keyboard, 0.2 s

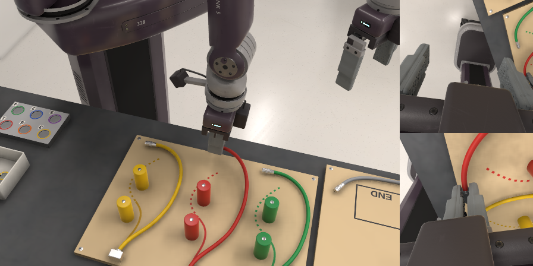R 31 624 534, -8 100 3, -27 1 -96, 9. L 280 465 570, 0 100 0, -78 0 -63, 94. Camera 670, 0 74 67, 100 0 0

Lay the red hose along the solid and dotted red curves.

R> a7 r27 e7 j4 x9
